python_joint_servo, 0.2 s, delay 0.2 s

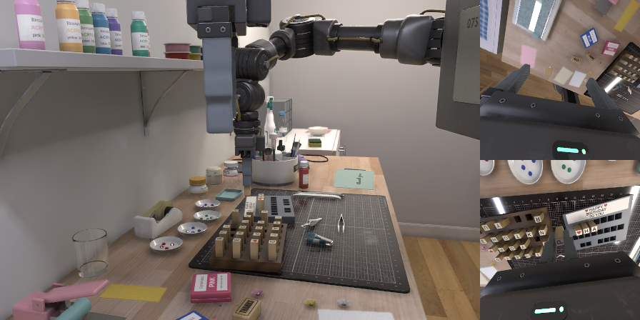R joints 99 36 -113 97 -70 5 -24, 538 -288 841, 0 1 -100, -10 -100 -1, 14. L joints 131 28 -128 90 -75 35 144, 559 298 1071, 0 0 -100, 0 -100 0, 110. Torso joints 678. Base. Camera 537 675 1106, 2 -98 -22, -100 -2 -2
right.servo_j([1.721, 0.628, -1.981, 1.695, -1.230, 0.083, -0.418])
right.gripper.move(0.014)
left.servo_j([2.285, 0.497, -2.230, 1.572, -1.302, 0.615, 2.521])
left.gripper.move(0.110)
torso.move(0.678)
base.move(0.000, 0.000, 0.000)

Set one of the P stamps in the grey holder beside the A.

right.servo_j([1.740, 0.799, -1.995, 1.762, -1.249, 0.062, 0.326])
right.gripper.move(0.010)
left.servo_j([2.288, 0.496, -2.231, 1.570, -1.304, 0.617, 2.518])
torso.move(0.677)
